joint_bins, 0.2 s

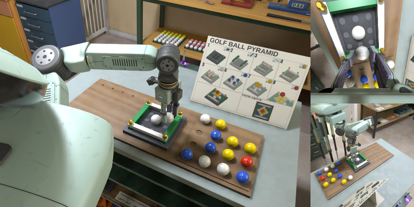R joints -32 113 74 113 68 91 -150, 609 -222 104, 11 -5 -99, 90 -41 12, 38. Torso joints 592. Base. Camera -51 -296 703, 75 14 -64, 22 -98 4

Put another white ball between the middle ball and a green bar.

123 124 133 134 133 123 129 1 128 128 128 128
